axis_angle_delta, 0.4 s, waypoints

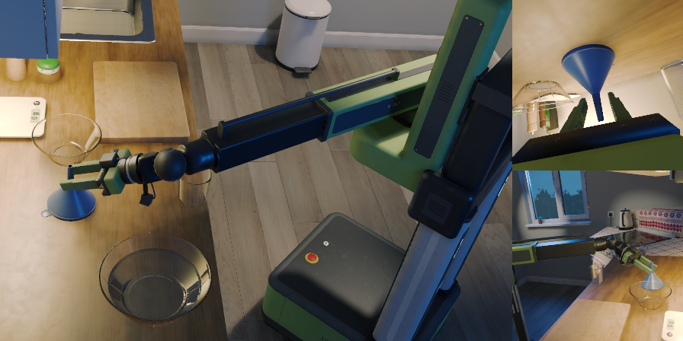R 528 863 90, 82 39 -42, -43 90 0, 46. Camera -411 1696 1265, 36 -66 -66, -80 -58 14

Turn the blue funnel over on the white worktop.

position: 0.0 0.0 0.0; rotation: 0.25 -0.96 0.16 0.4; gripper: 1.5
